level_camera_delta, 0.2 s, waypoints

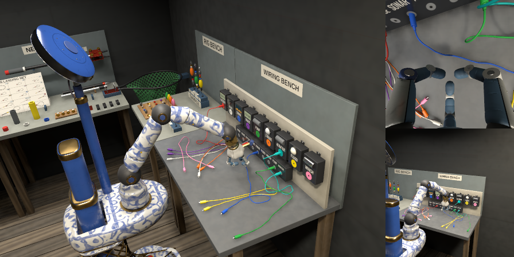R 149 1031 1434, 25 92 29, -28 36 -89, 20, tips 0 -18 133, 16 9 132, -16 9 132. Base. Camera 1930, -5 49 87, 99 10 0

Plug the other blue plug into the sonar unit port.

R475500441468426503499i500500500m500500500
